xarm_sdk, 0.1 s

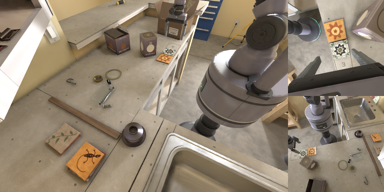R 454 -257 1063, 0 0 -100, 100 0 0, 110. Camera 218 650 1472, 30 -58 -76, -88 -47 0
arm.set_servo_cartesian([454.5, -257.4, 1063.1, -179.9, 0.1, 89.8])
arm.set_gripper_position(850)

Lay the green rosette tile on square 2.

finish()
